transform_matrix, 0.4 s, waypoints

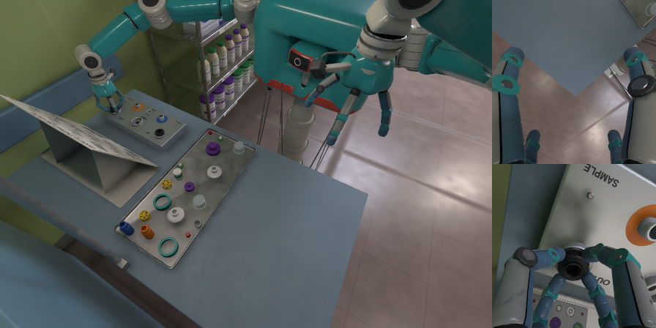R 443 -667 913, 1 0 -100, 35 94 0, 30, tips 0 -22 123, 21 0 123, 0 22 123, -23 0 121. L 433 177 1279, 0 1 -100, 0 -100 -1, 126, tips 0 73 123, 73 0 123, 0 -73 123, -73 0 123. Base. Camera 825 184 1578, -52 -28 -81, -52 85 3
right matrix: -0.938 0.348 0.008 0.443 0.348 0.938 0.002 -0.667 -0.006 0.005 -1.000 0.913; gripper: 0.030; thumb: 0.000 -0.022 0.123; index: 0.021 0.000 0.123; middle: 0.000 0.022 0.123; ring: -0.023 0.000 0.121
left matrix: 1.000 -0.001 0.002 0.433 -0.001 -1.000 0.005 0.177 0.002 -0.005 -1.000 1.279; gripper: 0.126; thumb: 0.000 0.073 0.123; index: 0.073 0.000 0.123; middle: 0.000 -0.073 0.123; ring: -0.073 0.000 0.123
base: 0.000 0.000 0.000

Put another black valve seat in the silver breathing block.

right matrix: -0.937 0.348 0.008 0.444 0.348 0.937 0.001 -0.667 -0.007 0.004 -1.000 0.913; gripper: 0.043; thumb: 0.000 -0.029 0.123; index: 0.028 0.000 0.123; middle: 0.000 0.029 0.123; ring: -0.030 0.000 0.122
